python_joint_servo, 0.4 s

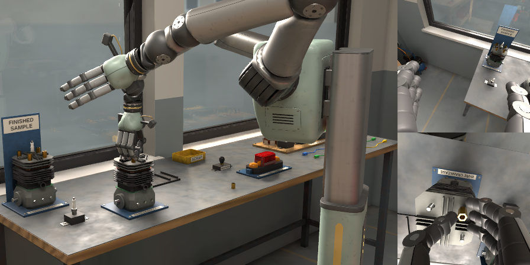R joints 111 -2 -122 78 -63 26 91, 573 19 202, 1 -1 -100, 18 98 0, 17, tips 0 -19 144, 23 12 145, 0 16 146, -23 11 145. L joints 42 139 -42 141 -12 0 -146, 470 421 470, 86 -7 -50, -8 -100 0, 126, tips 0 76 145, 23 -74 147, 0 -74 147, -23 -74 147. Torso joints 766. Base. Camera -253 1536 661, 36 -91 -22, -93 -37 1
right.servo_j([1.940, -0.030, -2.128, 1.359, -1.091, 0.461, 1.582])
right.gripper.move(0.017)
right.move_thumb(0.000, -0.019, 0.144)
right.move_index(0.023, 0.012, 0.145)
right.move_middle(0.000, 0.016, 0.146)
right.move_ring(-0.023, 0.011, 0.145)
left.servo_j([0.730, 2.428, -0.727, 2.470, -0.210, -0.005, -2.540])
left.gripper.move(0.126)
left.move_thumb(0.000, 0.076, 0.145)
left.move_index(0.023, -0.074, 0.147)
left.move_middle(0.000, -0.074, 0.147)
left.move_ring(-0.023, -0.074, 0.147)
torso.move(0.766)
base.move(0.000, 0.000, 0.000)

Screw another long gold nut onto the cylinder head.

right.servo_j([2.010, -0.071, -2.248, 1.387, -0.953, 0.545, 0.754])
right.gripper.move(0.018)
right.move_thumb(0.000, -0.019, 0.145)
right.move_index(0.023, 0.016, 0.146)
right.move_middle(0.000, 0.017, 0.147)
right.move_ring(-0.023, 0.016, 0.146)
left.servo_j([0.729, 2.427, -0.728, 2.471, -0.210, -0.008, -2.541])
